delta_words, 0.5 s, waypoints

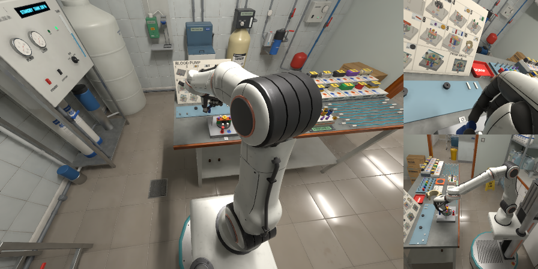R 52 542 653, 3 100 5, 62 -6 78, 3, tips 24 49 154, 26 82 156, 9 64 89, -15 61 80, -31 59 73. Base. Camera 671, 0 77 64, 100 0 0

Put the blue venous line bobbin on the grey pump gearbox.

R right 100 up 15 near 82 tipnear 1 close 3t501508497i501493496m500500500r500500500l501500500 B500500500
